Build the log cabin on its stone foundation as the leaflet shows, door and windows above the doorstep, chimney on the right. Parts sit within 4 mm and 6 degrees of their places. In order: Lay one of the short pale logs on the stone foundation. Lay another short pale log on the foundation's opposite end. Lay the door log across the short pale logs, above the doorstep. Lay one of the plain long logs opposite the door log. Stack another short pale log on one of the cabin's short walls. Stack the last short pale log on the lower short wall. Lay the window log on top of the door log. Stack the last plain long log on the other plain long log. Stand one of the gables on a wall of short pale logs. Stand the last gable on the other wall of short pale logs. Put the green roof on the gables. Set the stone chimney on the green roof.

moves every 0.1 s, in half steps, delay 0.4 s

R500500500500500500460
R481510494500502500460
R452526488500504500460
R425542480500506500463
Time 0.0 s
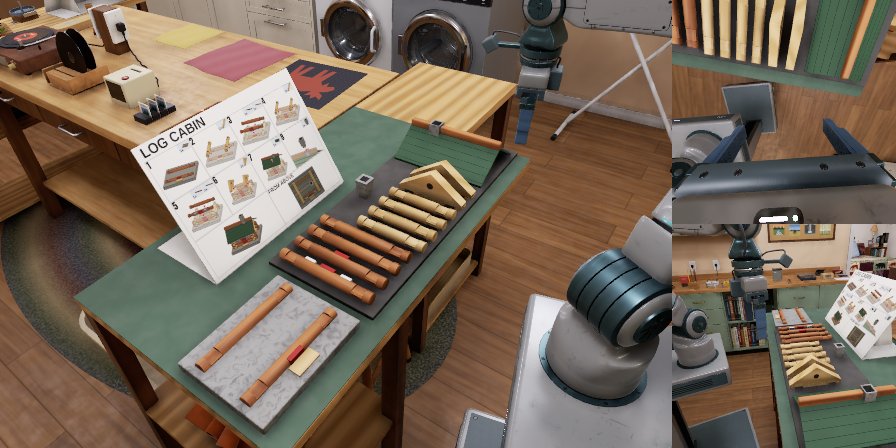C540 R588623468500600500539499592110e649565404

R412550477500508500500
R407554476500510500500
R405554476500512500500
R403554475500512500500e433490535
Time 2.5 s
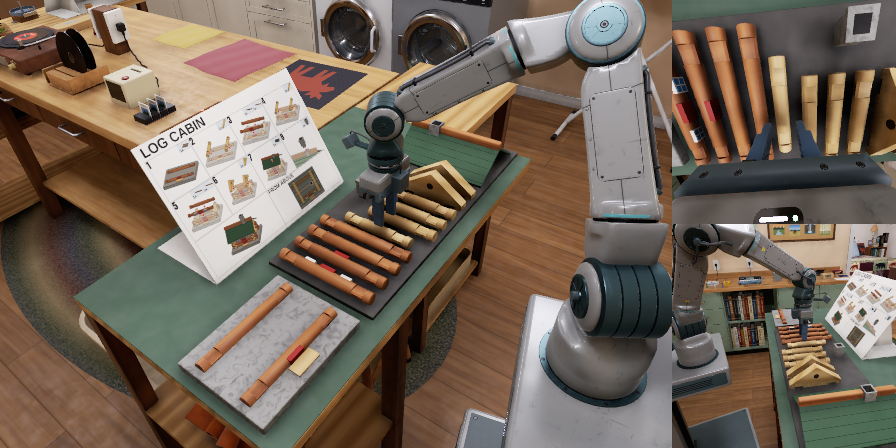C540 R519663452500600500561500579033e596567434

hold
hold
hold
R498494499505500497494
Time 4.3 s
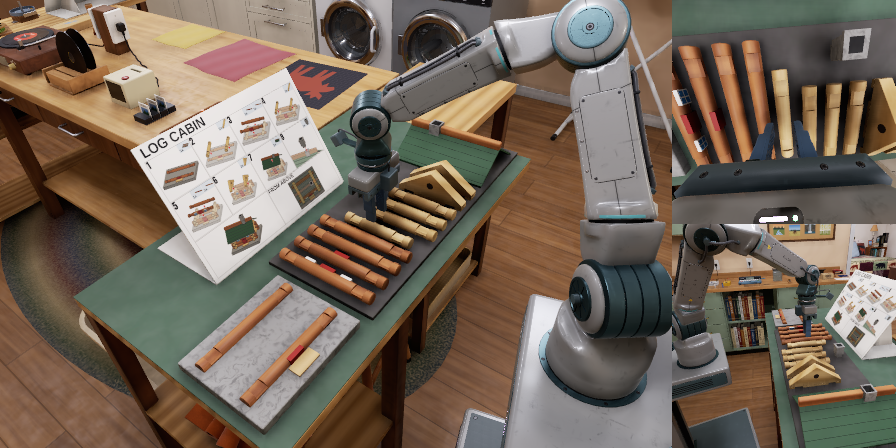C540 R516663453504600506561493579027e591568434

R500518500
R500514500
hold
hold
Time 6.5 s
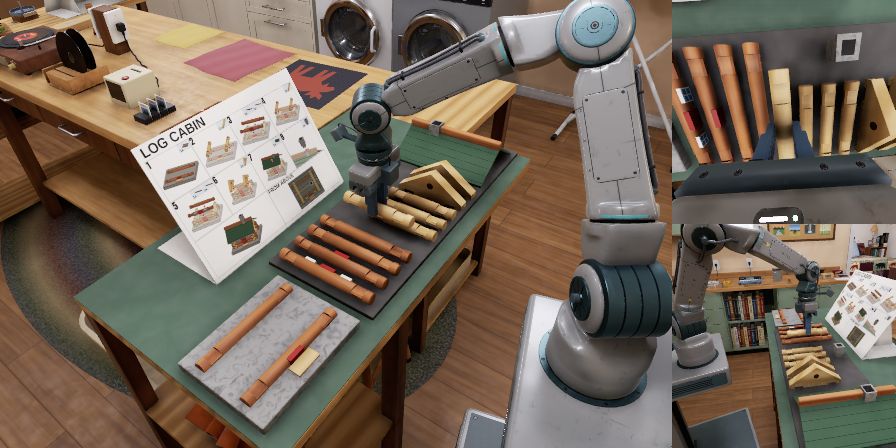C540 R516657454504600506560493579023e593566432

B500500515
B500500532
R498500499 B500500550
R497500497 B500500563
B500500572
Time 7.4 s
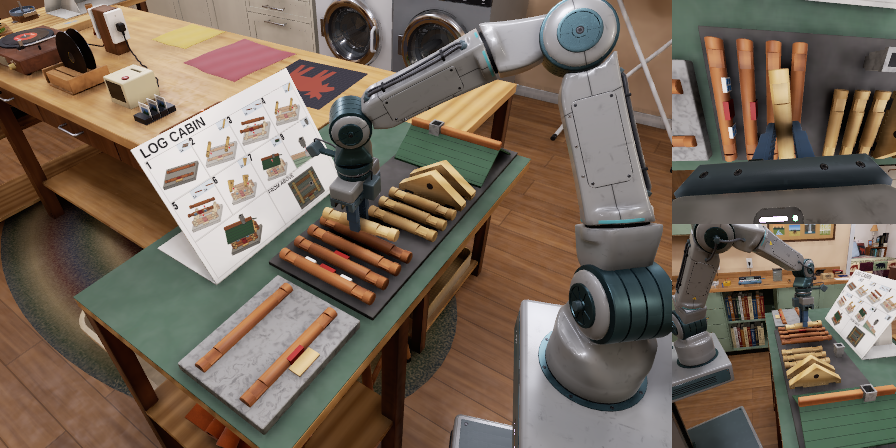C540 R505657438503600507548493587023e585566429

B500500549
B500500533
B500500516
R501500502
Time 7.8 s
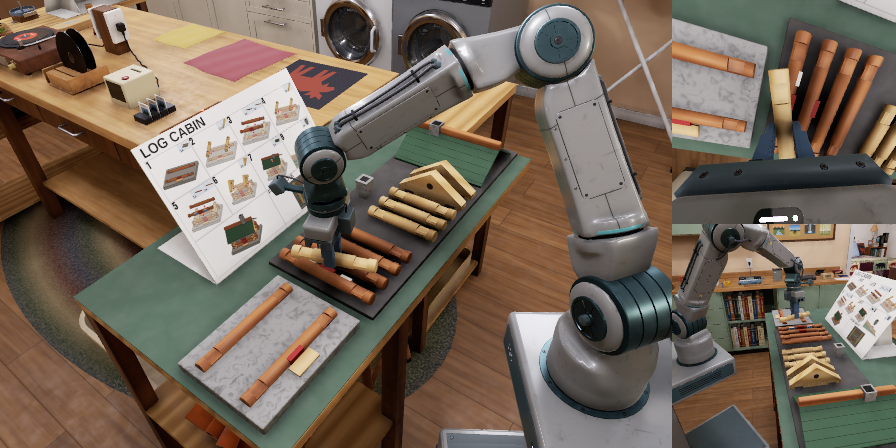C540 R493657414502600507529492595023e573566421

R502500504
hold
hold
hold
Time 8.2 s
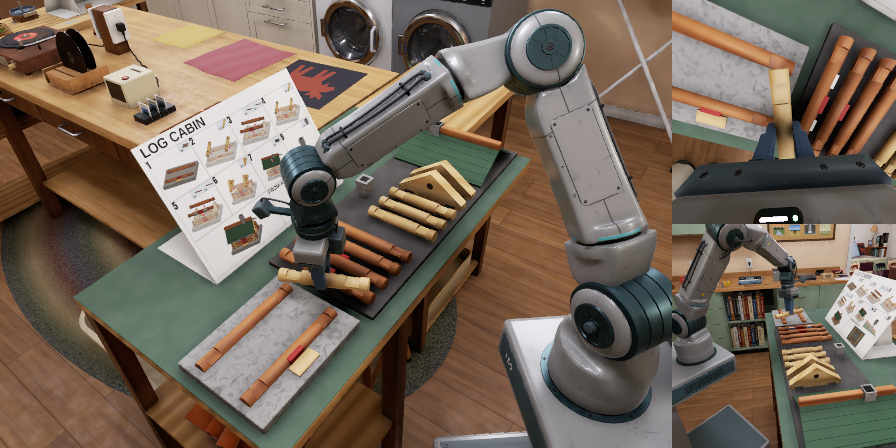C540 R489657404501600508521492597023e568566417

R477502478500504500500
R455506455500510500500
R433510436500520500500
R429510432500526500500
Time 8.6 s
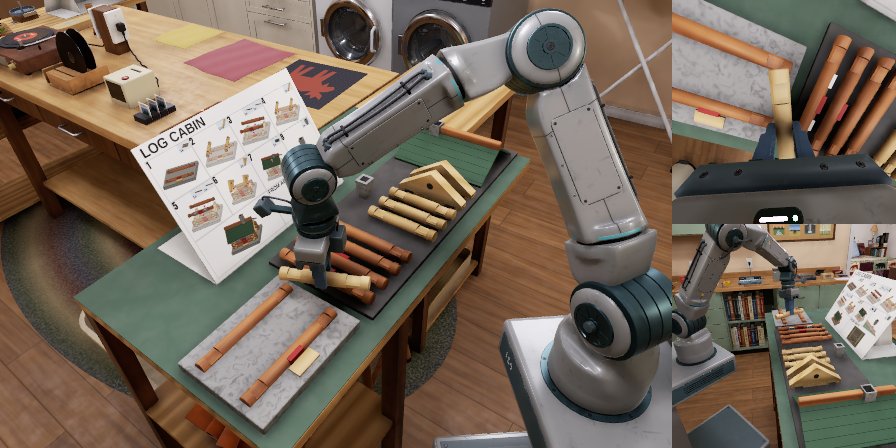C540 R490657405501600507522493597023e569566417

R427510428501528502500
R426512426501528502500
R426510426501530502500
R425510429500528500500e421550468
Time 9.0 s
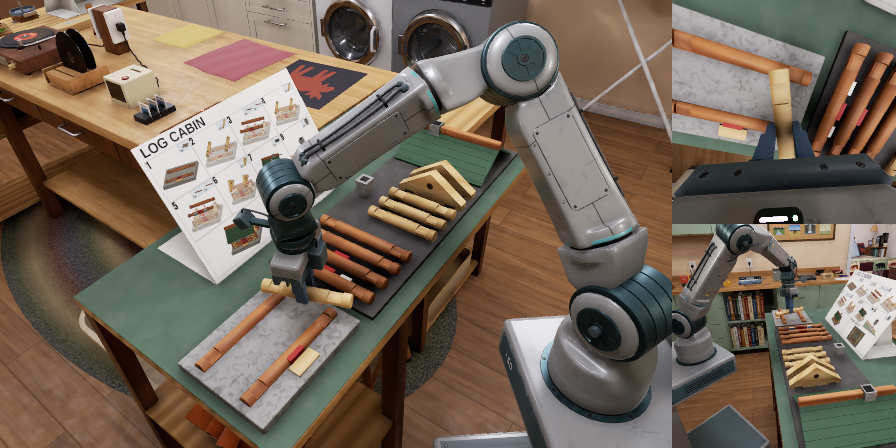C540 R480658395502600507531493595023e560569415

R432510432500526500500e427556474
R439510440501522502500e434558480
R452506454501514502500e451544479
R467504467
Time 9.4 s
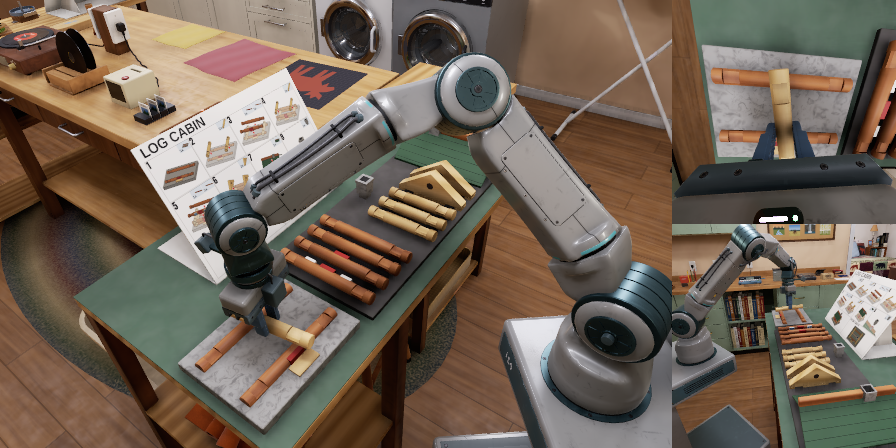C540 R463660379503600506551493586023e540579407

R481502482500502500500
hold
R500500500
hold
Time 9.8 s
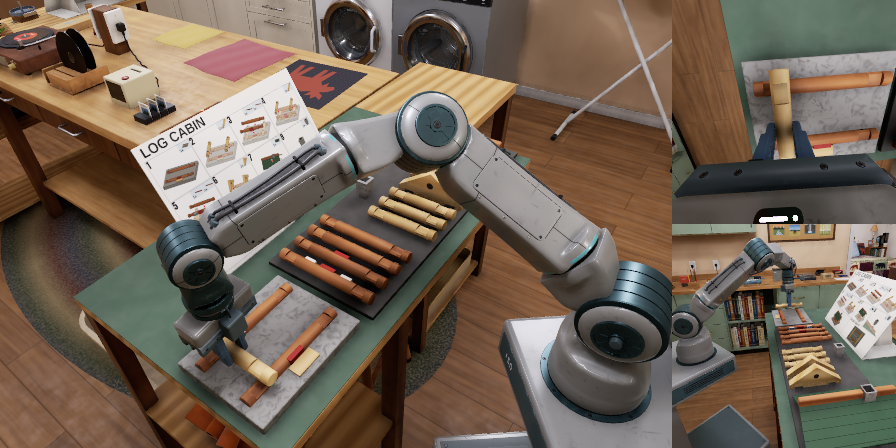C540 R453662369504600506560493579023e529588402

hold
R503512501
R504522500498500501500
R503528501
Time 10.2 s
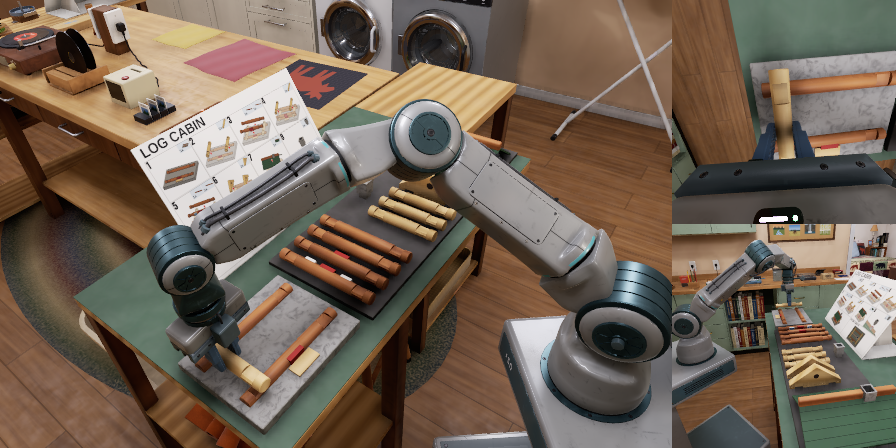C540 R452662368504600506561493579023e528589401

R500524500
R500522500
R500516500
R500508500
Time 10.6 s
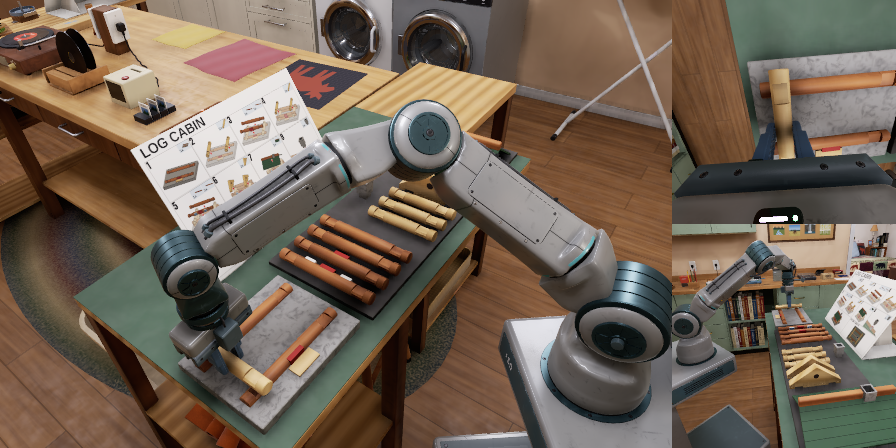C540 R453666368504600505561494579023e528590402

hold
hold
R500500500500500500510
R500500500500500500505
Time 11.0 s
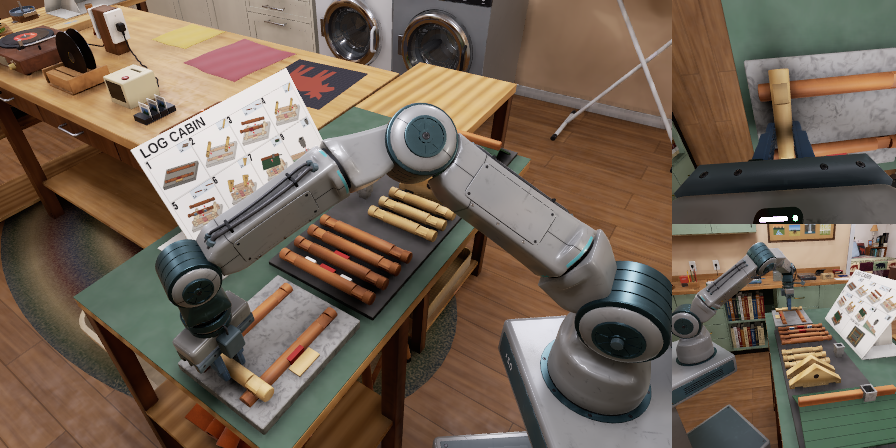C540 R453669368503600505561494579023e527591403

hold
hold
hold
hold
R504466505
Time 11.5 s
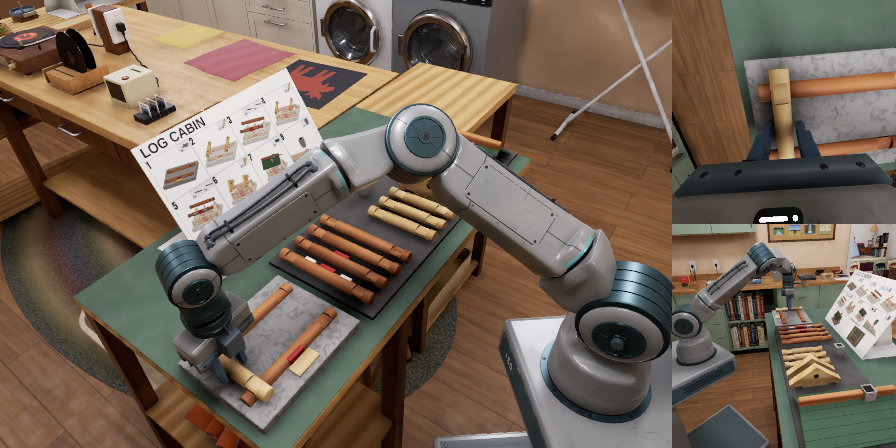C540 R453669368504600505561494579028e527591403

R510436513
R531430539
R554452565498500501500
R570472585496500502500
R576484588496500502505
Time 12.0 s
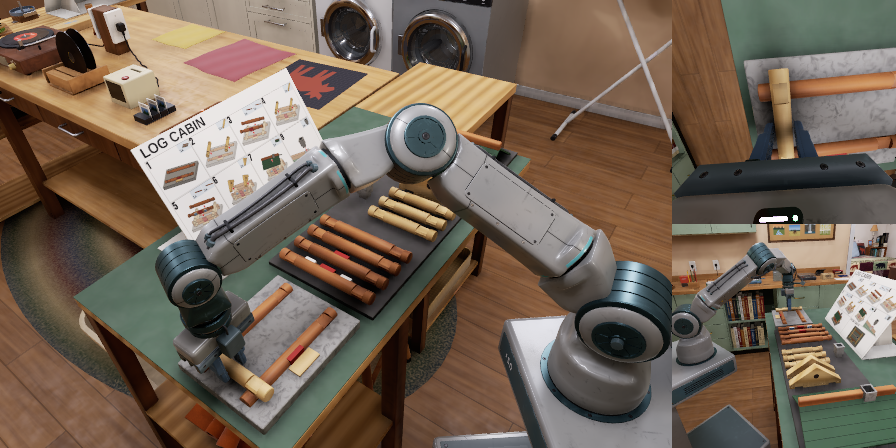C540 R453665368504600505561494579028e529588403

R576496588
R576500588498500501500
R575502587
R575502587498500501500
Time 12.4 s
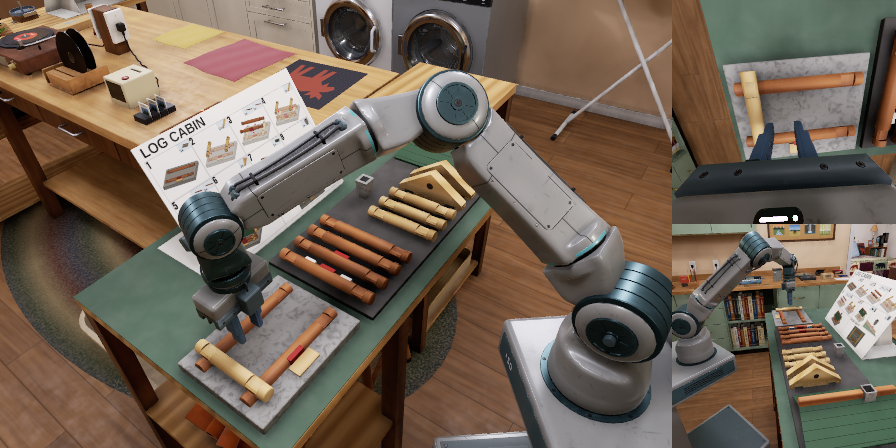C540 R462657379502600505561495579028e540581410

R575502587498500501500
R576502588
R576502588498500501500
R573504587498500501500
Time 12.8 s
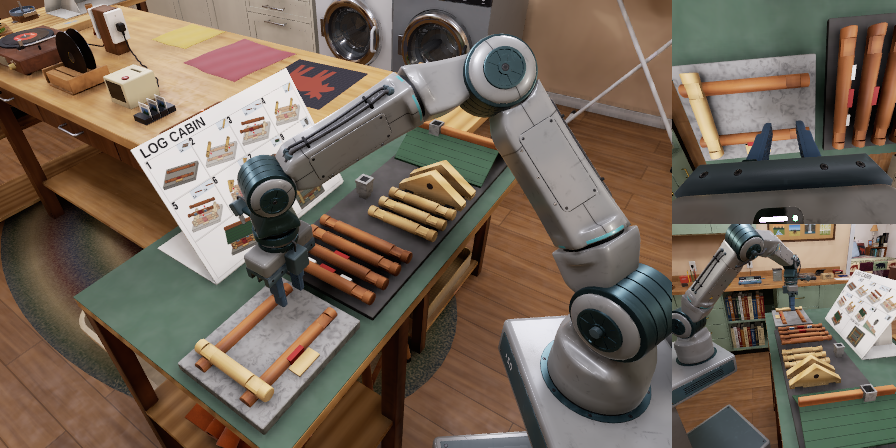C540 R480656399501600503561496579033e562573422

R573504587
R575502587498500501500
R575504587
R575504587498502501500
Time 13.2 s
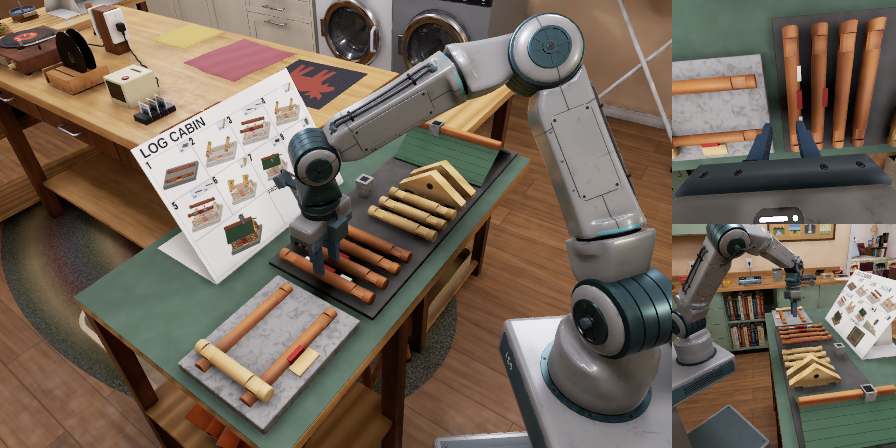C540 R493657415501600502561498580033e575570426

R575504587498502501500
R575504587
R571506582
R562508573500500500500
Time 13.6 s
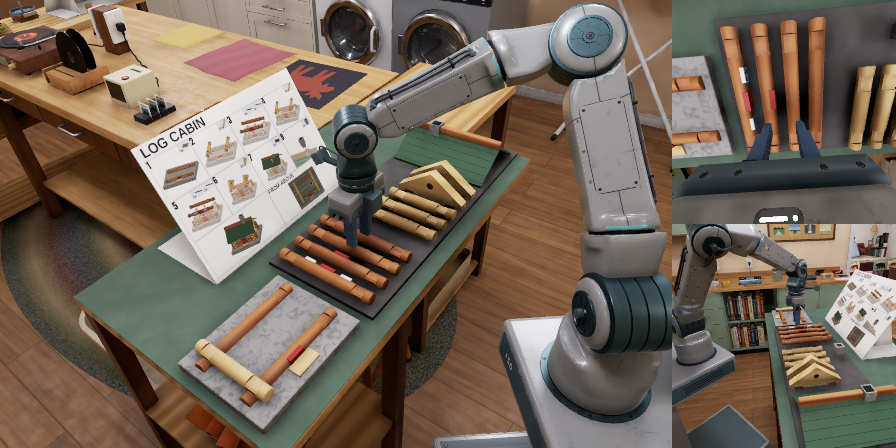C540 R508658433500600501561499580033e591570429

R544514552
R528520533
R511516515500500500500
hold
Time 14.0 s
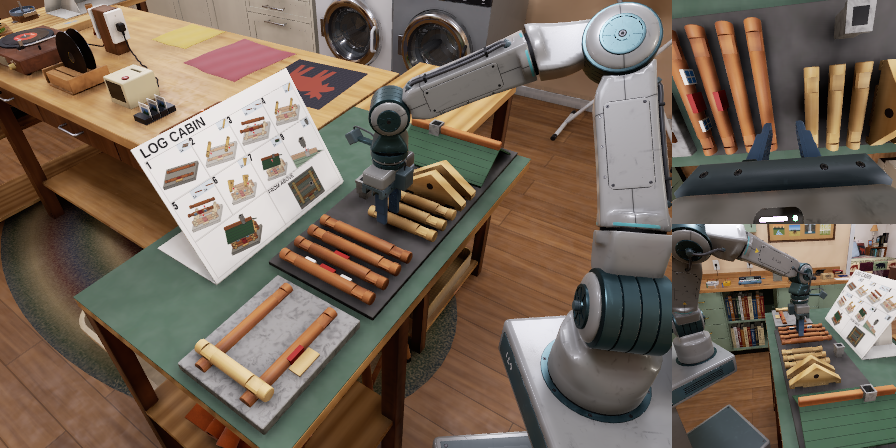C540 R523659450499600500561500579033e604571432

hold
hold
hold
R497518499
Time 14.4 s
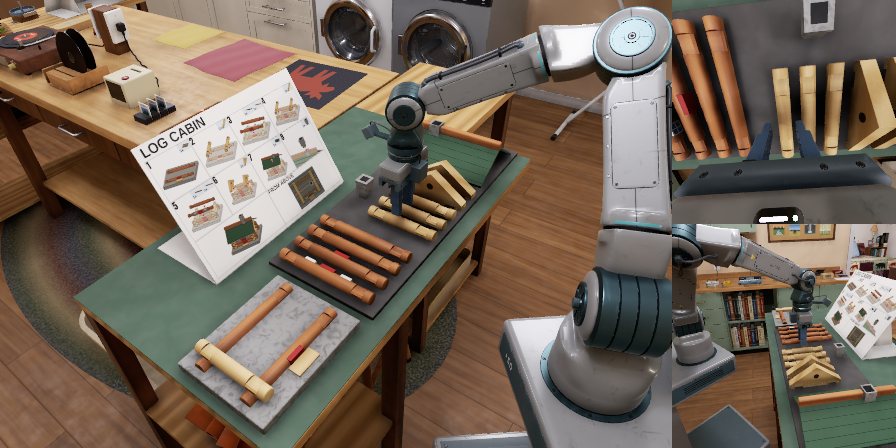C540 R530662458499600500561501579033e609574434

R497534499502498499500
R498542501
R498536501
R500530500
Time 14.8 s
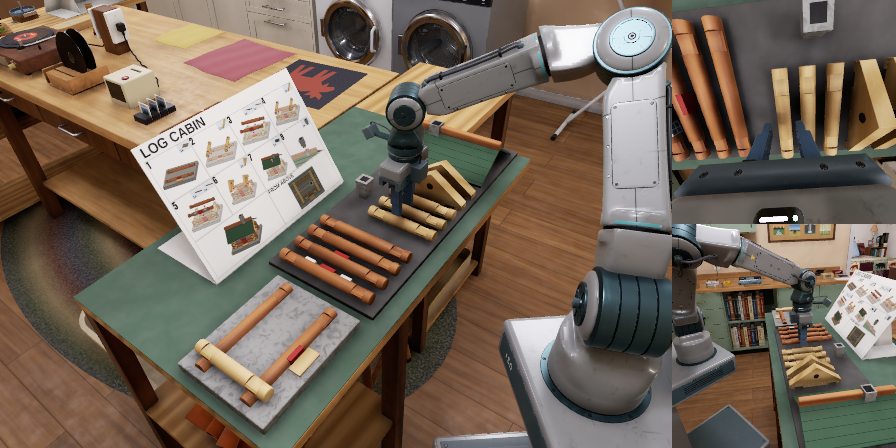C540 R529662458499600500561501579033e609574434

R500526500
R502520499
R500514500
hold
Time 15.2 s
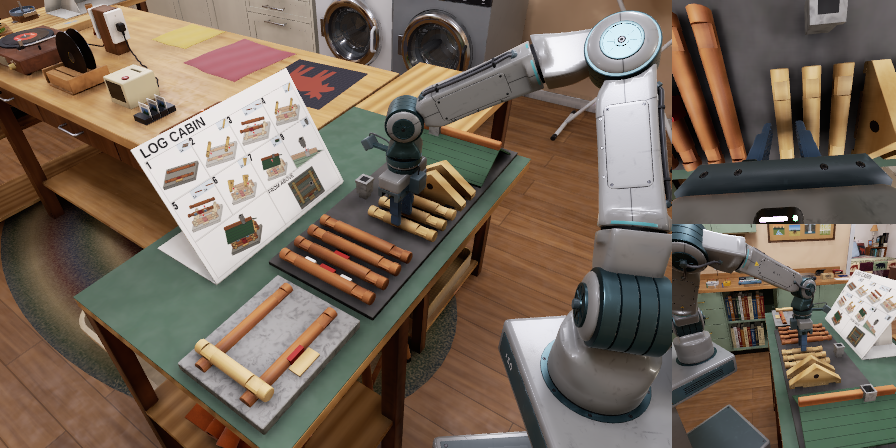C540 R529670458499600501561500580033e607577437

R500502500
hold
R500500500500500500467
hold
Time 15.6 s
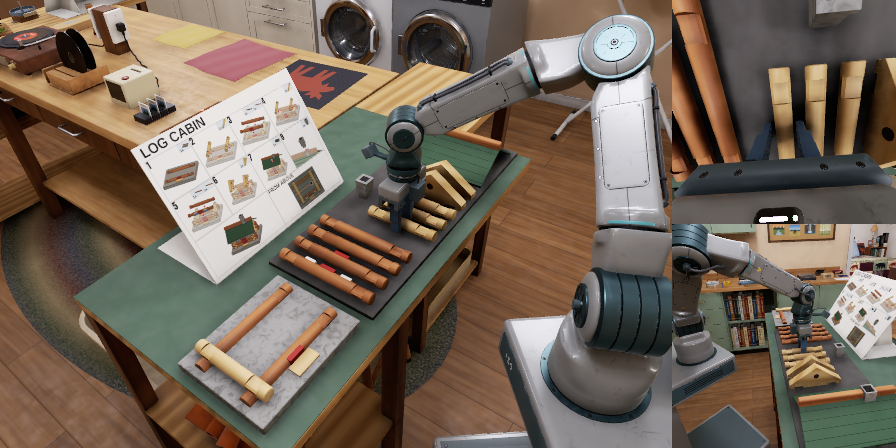C540 R529673458499600501561500580033e606578438

hold
hold
hold
hold
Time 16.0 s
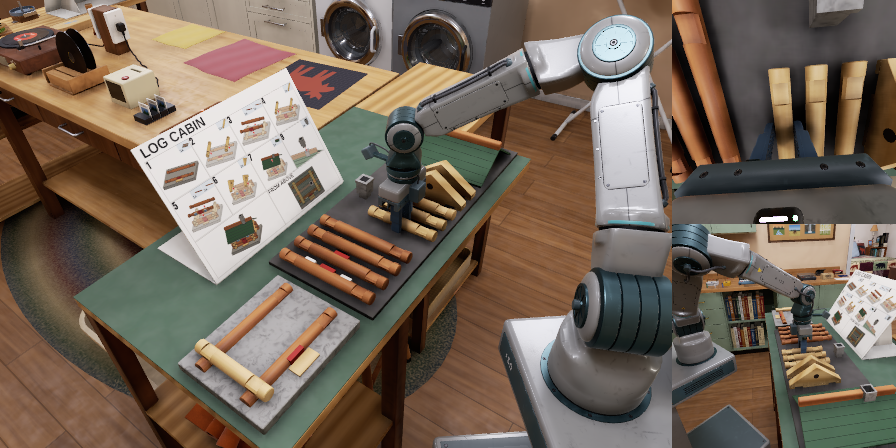C540 R529674458499600501561500580023e606578438

R491470489
R478444475
R454442448
R435460426
R421474413
R419480410
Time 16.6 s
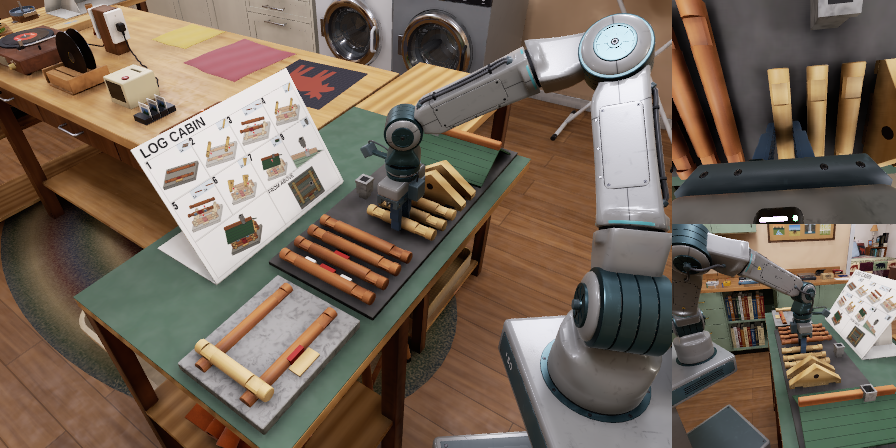C540 R528670457499600501561500580023e606577438

R419484410
R420486411
R420486411
R422486411
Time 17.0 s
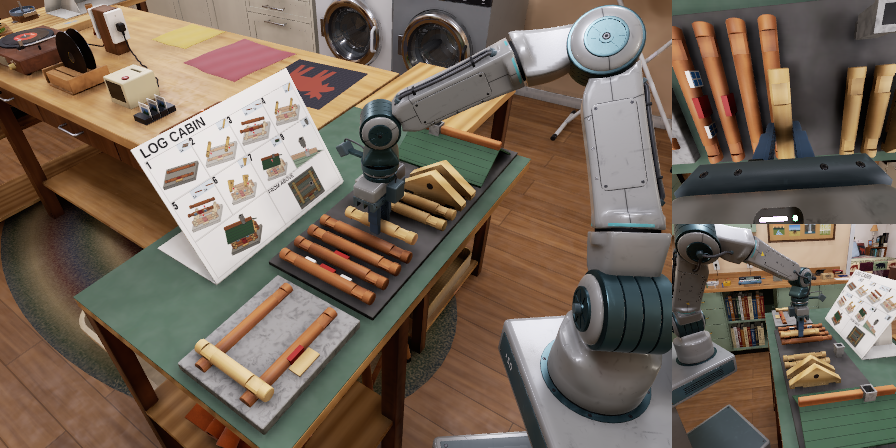C540 R513662440499600501561500580023e594572432

R421488409
R422492411
R424500416
R430508424
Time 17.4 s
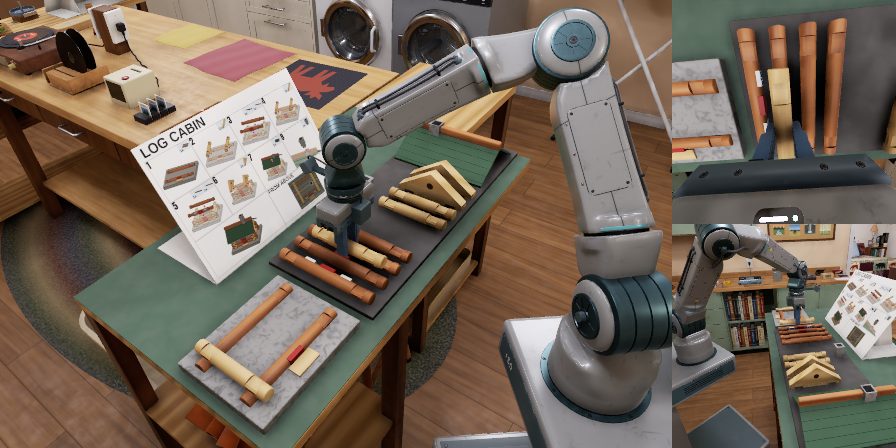C540 R497659422499600501561500580023e579571429

R452522447
R475532470
R493524490
R498510496
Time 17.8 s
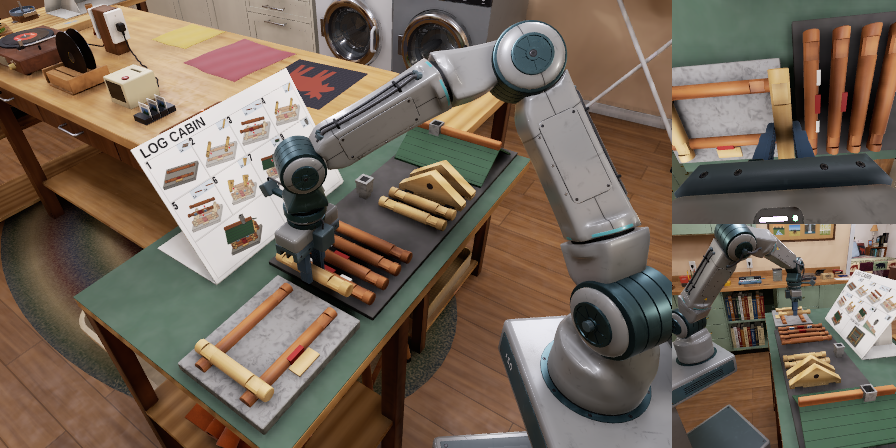C540 R483658406499600500561500580023e567573425

hold
hold
R501512502
R501526502
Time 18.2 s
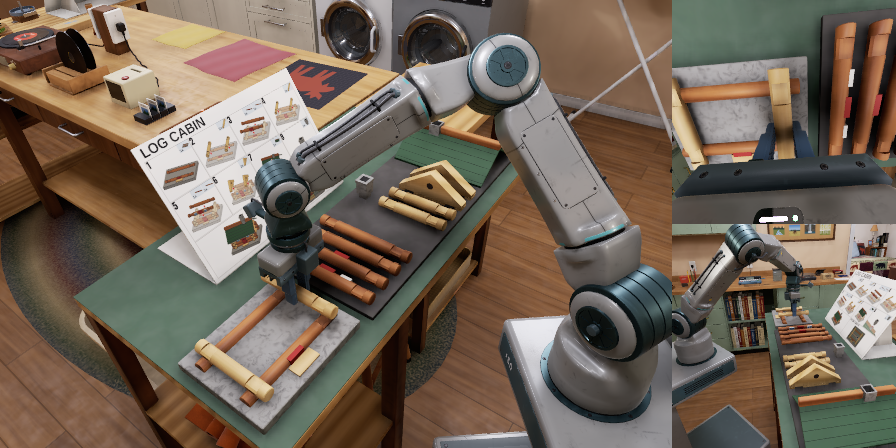C540 R478663401499600500561500580023e558576424

R501532502
R500530500
R500524500
R500518500
R500508500
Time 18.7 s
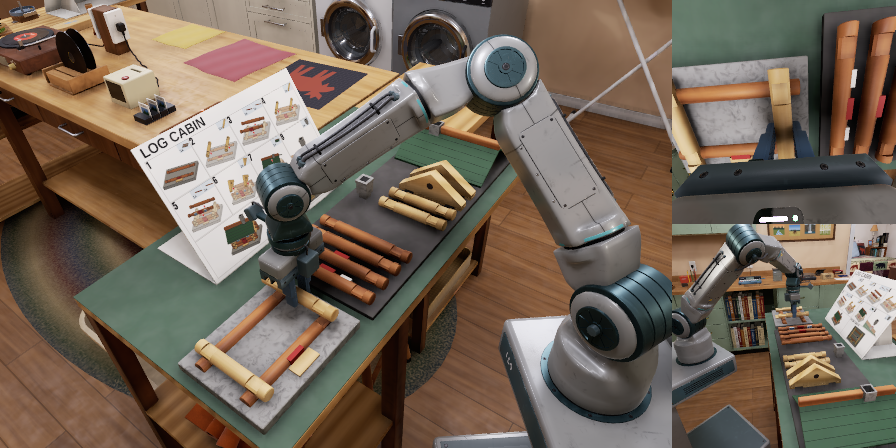C540 R478666401499600500561501580023e558577424

hold
hold
R500502500500500500510
hold
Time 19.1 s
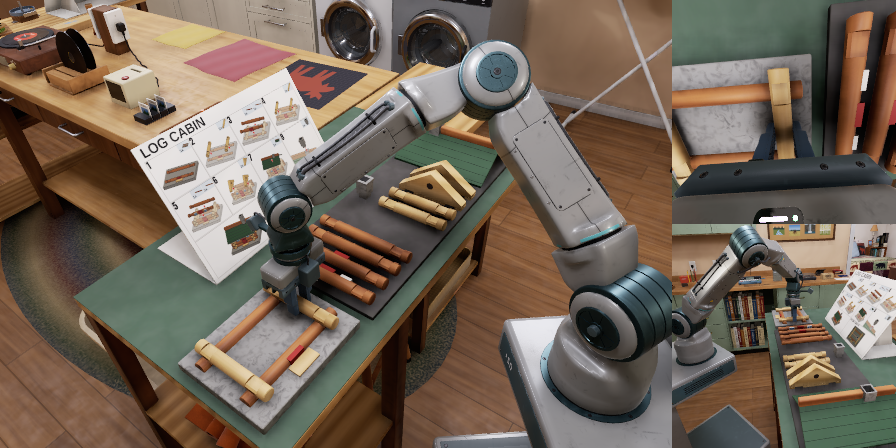C540 R478671401499600500561501580023e556579425

hold
hold
hold
hold
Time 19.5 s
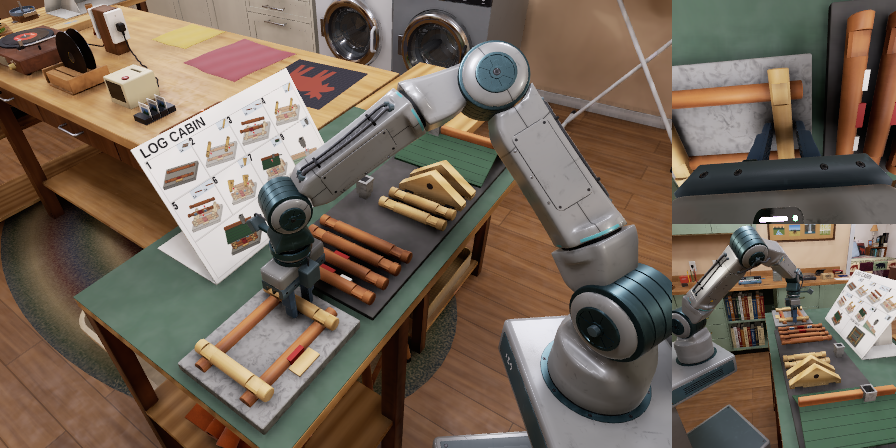C540 R478671401499600500561501579033e556580425

R502466504
R508434512
R525428539
R544450568
R556476589500502500500
R560492591
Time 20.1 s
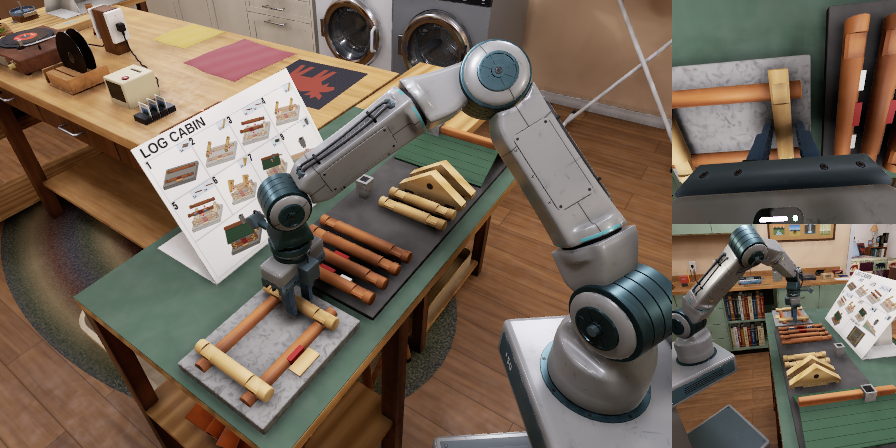C540 R478665402499600500561501580033e559577425

R558504588
R551508578
R537516556
R521522532
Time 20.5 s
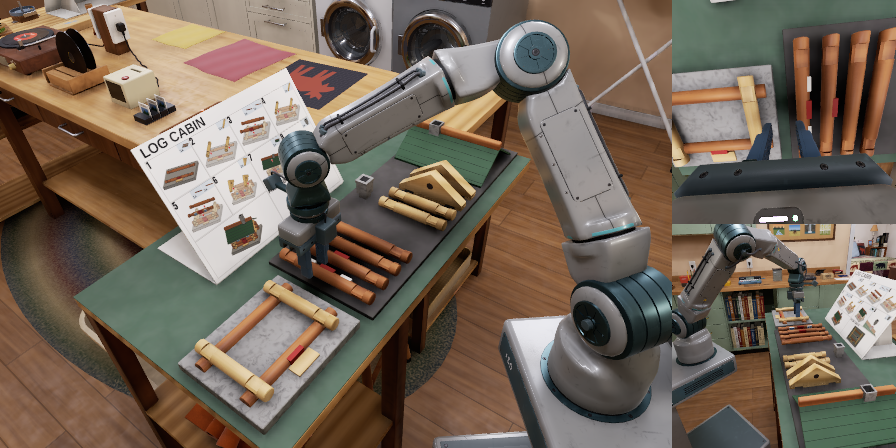C540 R489658417498600501561501579033e572573428

R509516514
R502506504
hold
hold
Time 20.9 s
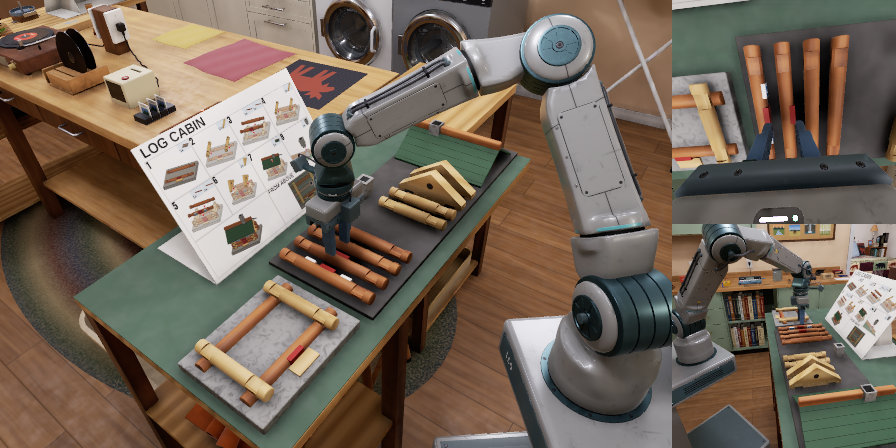C540 R496661430499600500561501579033e580574432

hold
R500516500
R498534501
R498542501
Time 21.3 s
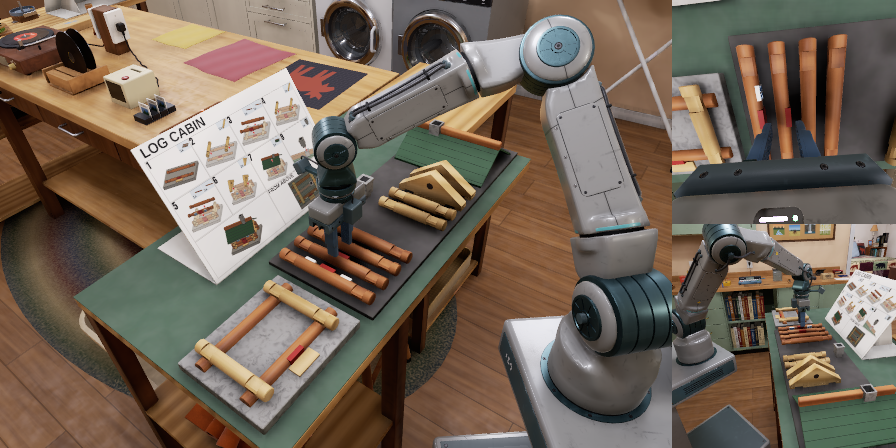C540 R497662430499600501561500579033e580574432

R500538500
R502530499
R502524499
R499518498
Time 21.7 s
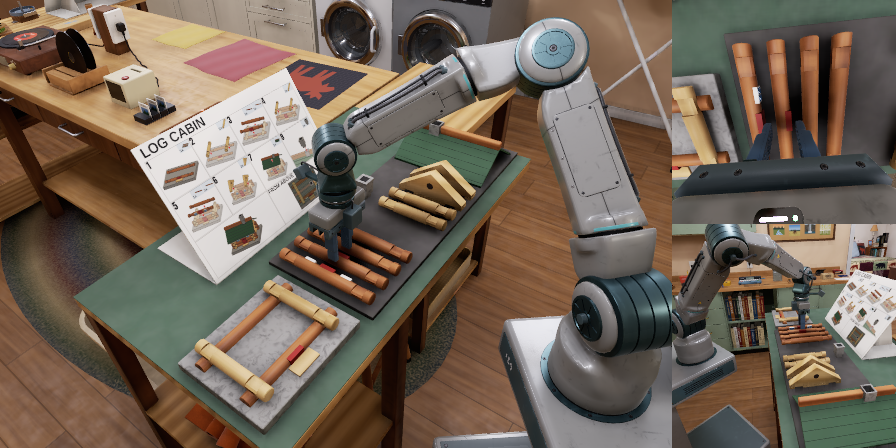C540 R496666430499600501561500579033e579575433

R500514500
R500508500
hold
hold
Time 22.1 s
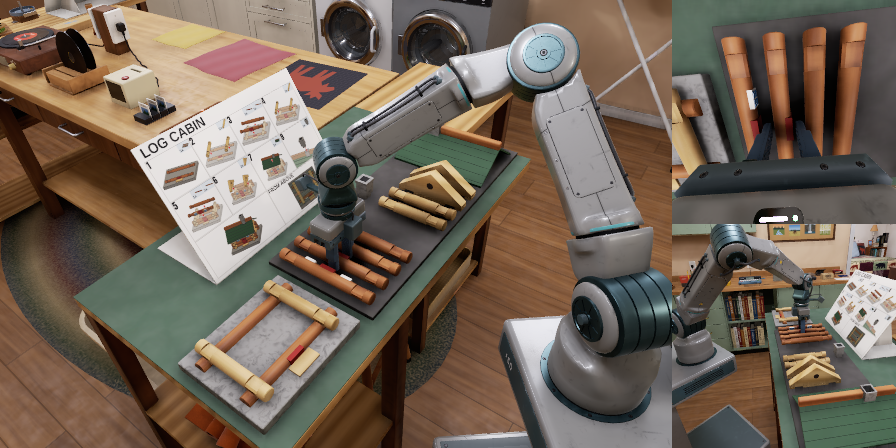C540 R497673430499600501561500579033e577578435

R500500500500500500467
hold
hold
hold
hold
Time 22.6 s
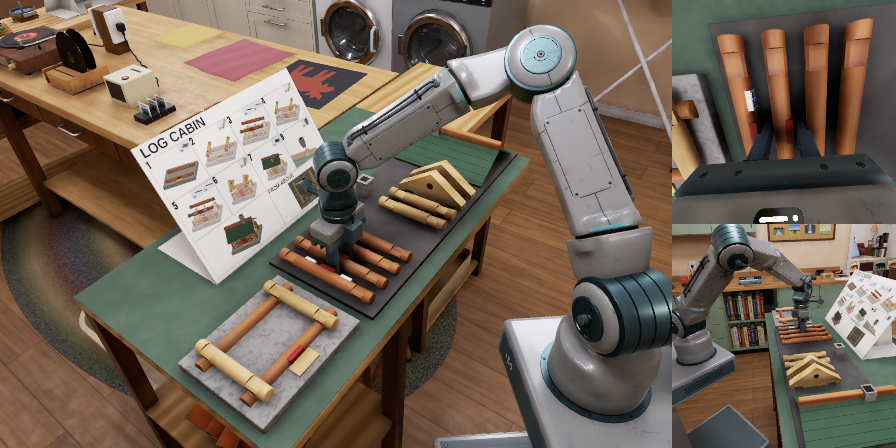C540 R496674430499600501561500579033e577579435

hold
R500464500
R498430496500502500500
R491426476500516500500
R482452456500530500500
R478476448500538500500
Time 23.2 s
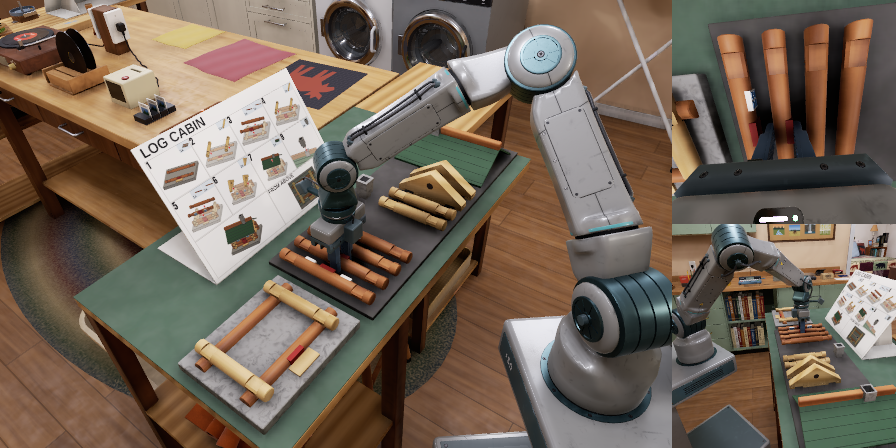C540 R496674430499600501561500579024e577579435

R481486454500540500500
R483492457498540501500
R483494457498540501500
R484494457500540500500
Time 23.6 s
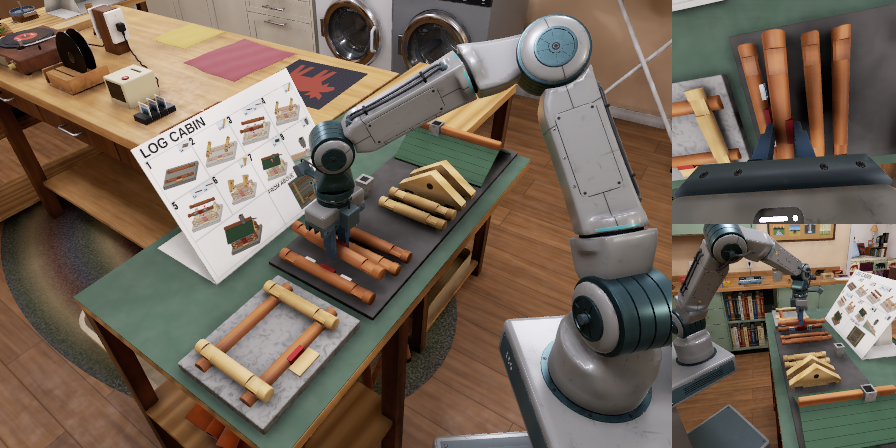C540 R494661424499600501571500570024e576572428

R484494457500540500500
R483496457500540500500
R483496457500540500500
R482496456500540500500
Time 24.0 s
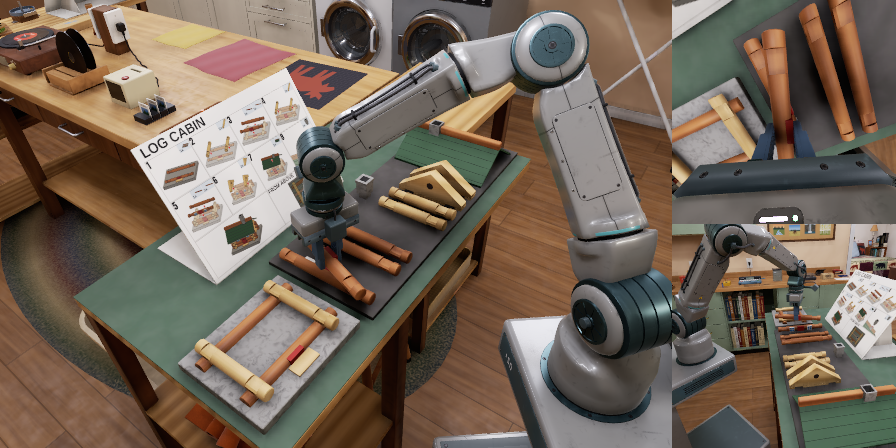C540 R491660415498600500588501547024e572568422

R482496456500540500500
R483498457500542500500
R483496457500542500500
R483496457498540501500
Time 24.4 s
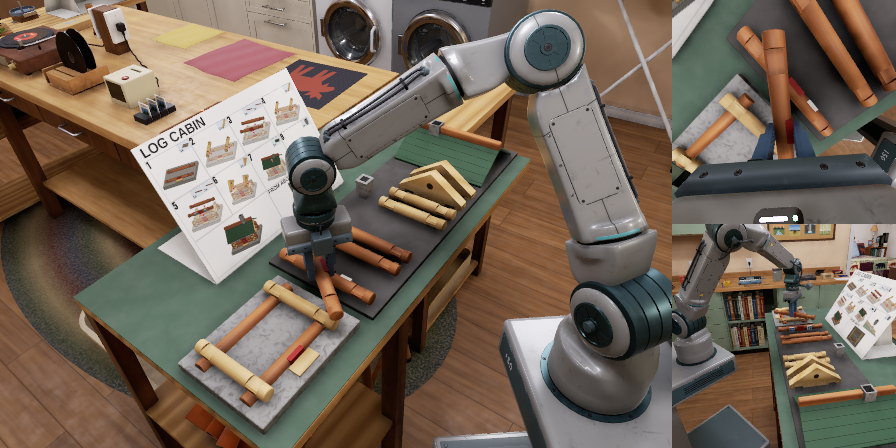C540 R488659408499600501597501524024e569567417

R483498457498540501500e480492465
R483498457500540500500e478492466
R484498455500540500500e479498479
R484498455500540500500e479506492
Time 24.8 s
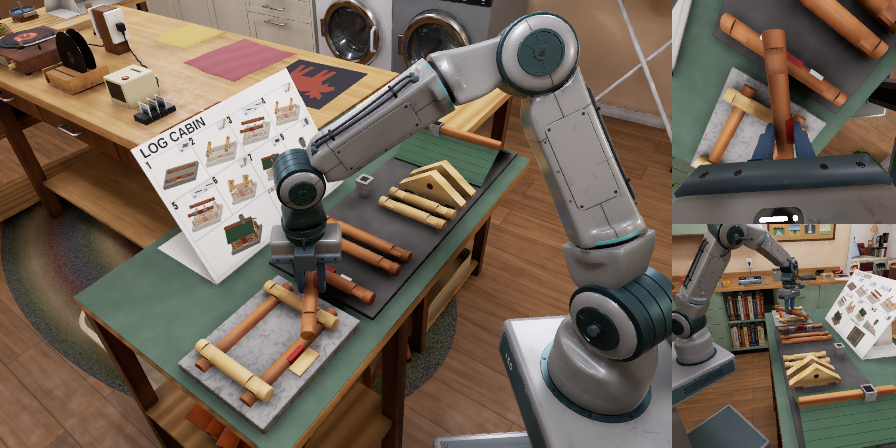C540 R484658399499600501600501495024e564565411

R482498456500540500500e479506488
R479498450501540502500
R479502446500536500500
R481508454500524500500
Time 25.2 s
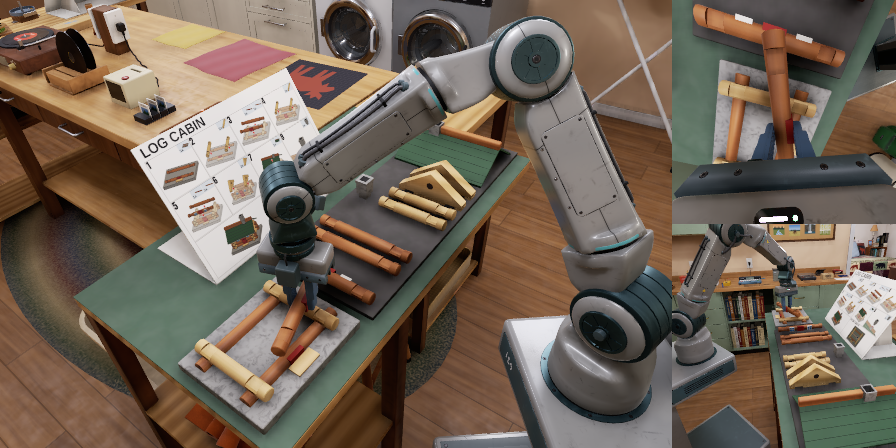C540 R481658390499600501594501467024e560564406

R487516466
R494514483
hold
hold
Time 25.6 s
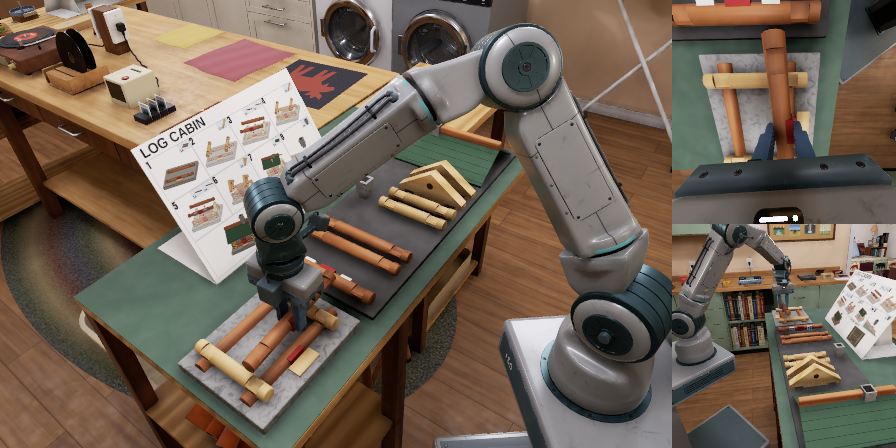C540 R477658380499600501582501443024e555565402

hold
R502512499
R504524498
R504532498
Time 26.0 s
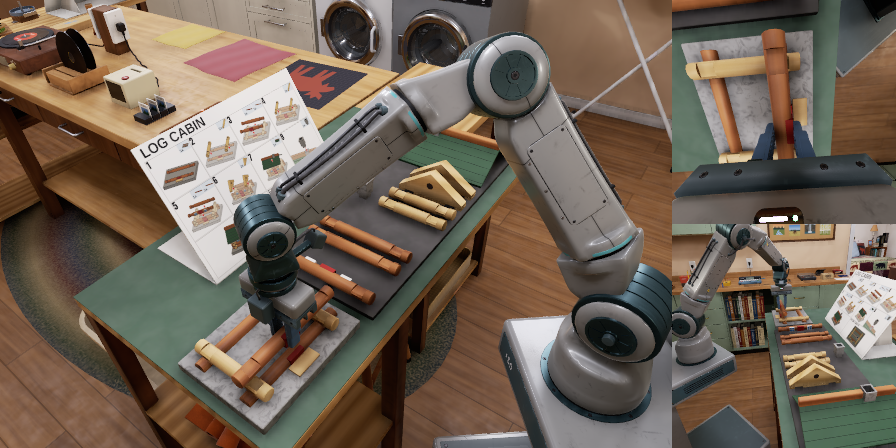C540 R475660375499600501579501439024e552566400

R504530498
R502526499
R501518502
R500508500
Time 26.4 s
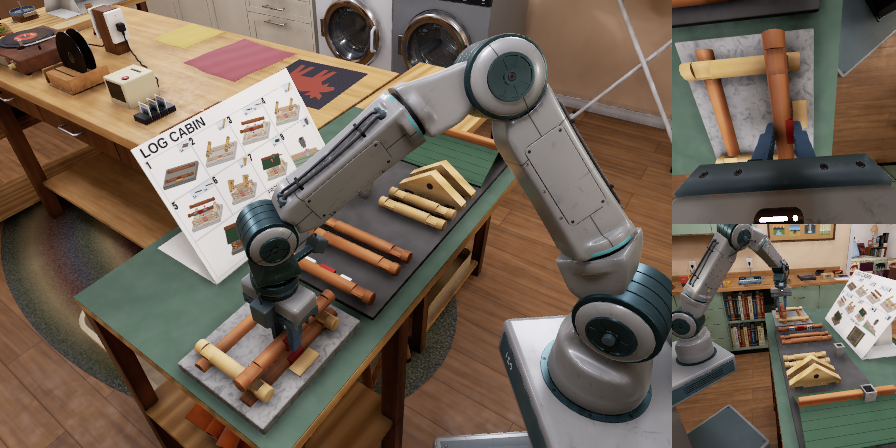C540 R475664375499600500579501439024e550567401

R500504500
hold
hold
R500500500500500500510
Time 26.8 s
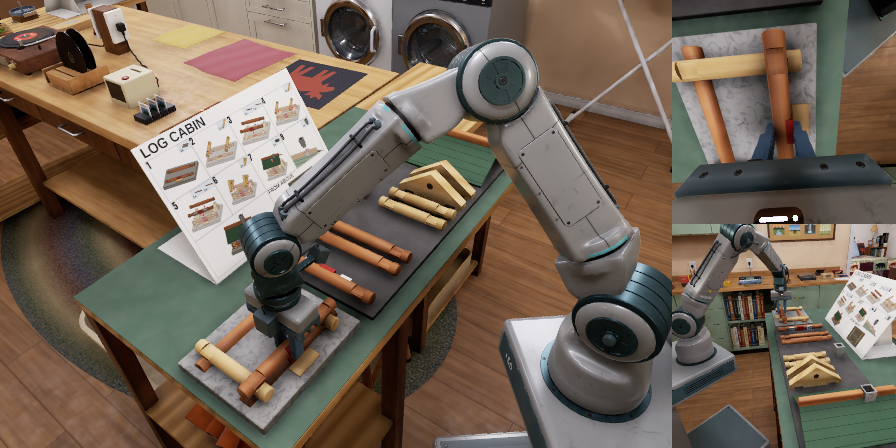C540 R476668375499600500579501439024e549569401

hold
hold
hold
hold
hold
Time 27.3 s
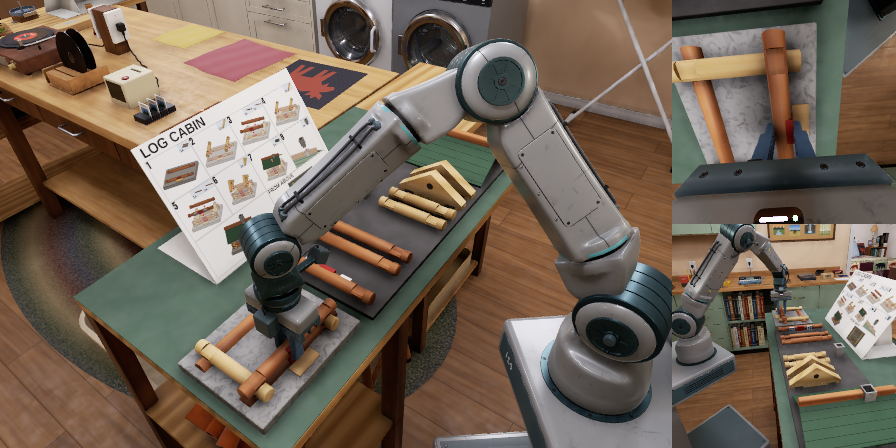C540 R476668375499600501579501439034e549569401

R500464500
R503430505500498500500
R514430526500486500500
R527460549500470500500
R529484559500462500500
R529492553500460500500
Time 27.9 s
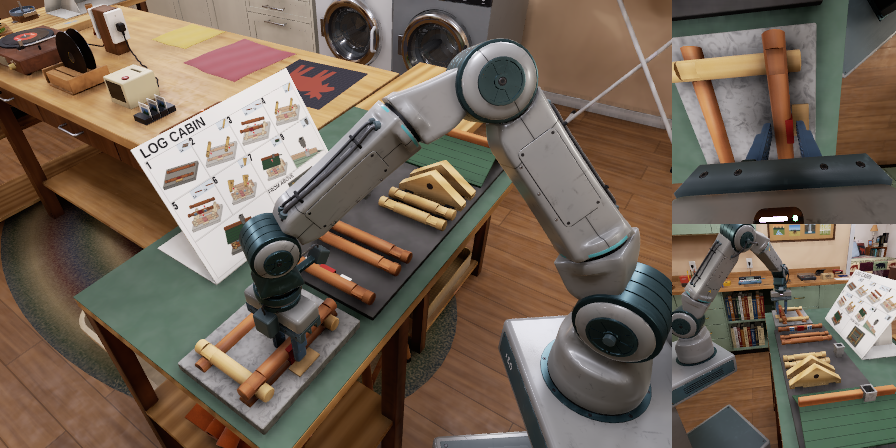C540 R476666375499600501579501439034e550568401

R526496547500458500500
R525500550499458498500
R525502550499460498500e529498524
R524502548500460500500
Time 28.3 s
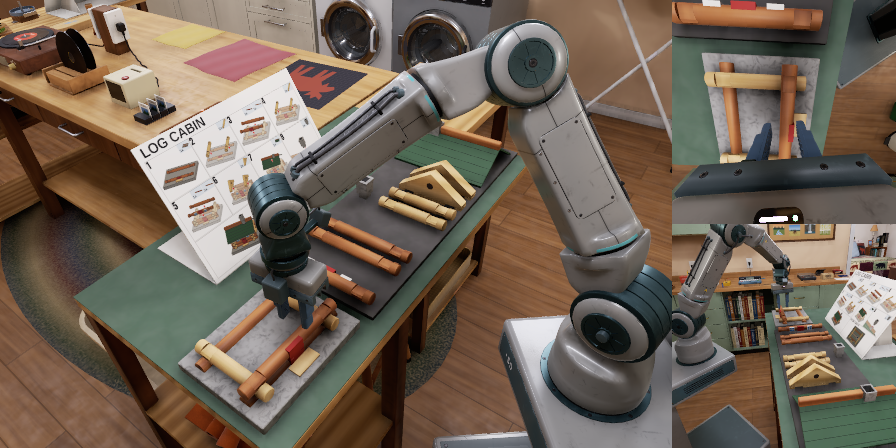C540 R480656383498600501588502453034e559564404

R526502547500460500500
R527504549500458500500
R527504549500460500500
R526504547500460500500
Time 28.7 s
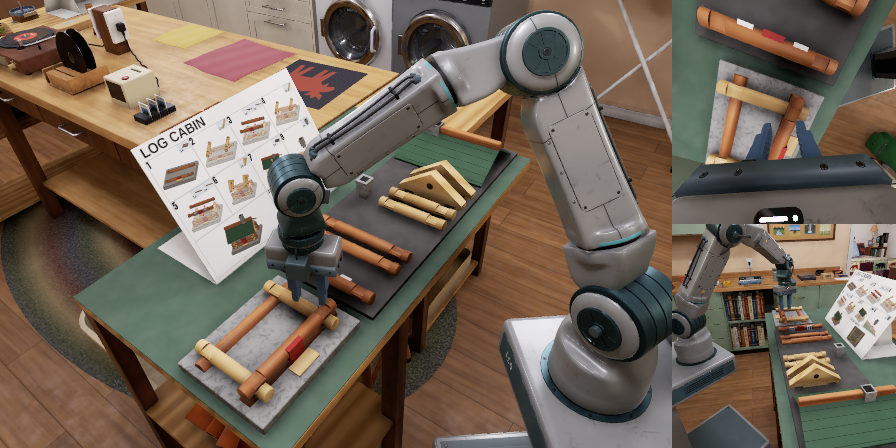C540 R485656393499600500598501481034e565564410

R526504547500460500500
R525504550500458500500
R525504550502458499500
R526504547502460499500
